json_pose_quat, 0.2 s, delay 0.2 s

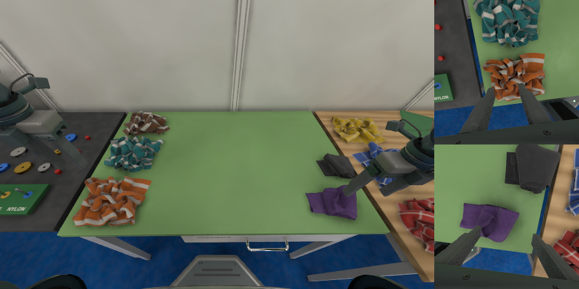R 353 -457 906, 0 0 -100, 1 -100 0, 106. L 390 408 999, 1 1 -100, 1 -100 -1, 50. Base. Head 0 48. Camera 132 0 1367, 67 0 -74, 0 -100 0
{"right": {"position": [0.353, -0.457, 0.906], "rotation": [0.001, -1.000, -0.003, 0.001], "gripper": 0.106}, "left": {"position": [0.390, 0.408, 0.999], "rotation": [0.004, -1.000, -0.006, -0.004], "gripper": 0.050}, "base": [0.000, 0.000, 0.000], "head": [0.001, 0.838]}

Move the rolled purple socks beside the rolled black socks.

{"right": {"position": [0.353, -0.457, 0.893], "rotation": [0.032, -0.999, 0.029, -0.003], "gripper": 0.090}, "left": {"rotation": [0.003, -1.000, -0.006, -0.004]}}
